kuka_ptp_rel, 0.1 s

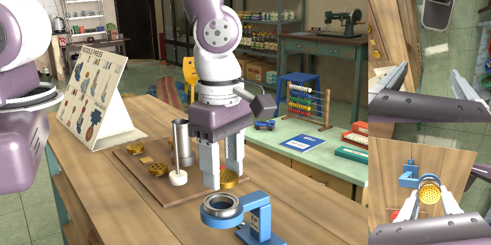R joints 107 20 27 116 1 17 -141, -30 -483 1006, 1 0 -100, -54 84 0, 48. L joints -38 22 -12 114 0 55 38, 347 -39 1193, 0 0 -100, 0 100 0, 94. Torso joints 823. Base. Camera -552 -321 1287, 92 -19 -33, -22 -97 -6

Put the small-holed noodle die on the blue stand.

R: PTP_REL {A1 -0.46, A2 0.30, A3 0.27, A4 -0.04, A5 0.00, A6 -0.53, A7 0.46}
R: GRIP(38.1)
